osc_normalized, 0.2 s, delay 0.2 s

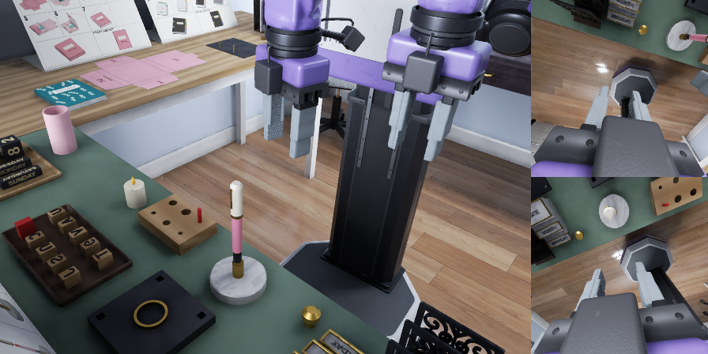R 478 68 238, 1 0 -100, -29 -96 0, 50. L 446 234 280, 0 0 -100, 0 -100 0, 34. Base. Camera 925 370 528, -67 -50 -55, -61 79 3

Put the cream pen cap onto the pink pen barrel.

[0.000, 0.000, 0.000, 0.000, 0.000, 0.000, -0.06, 0.000, 0.000, 0.000, 0.000, 0.000, 0.000, 0.27, 0.000, 0.000, 0.000]
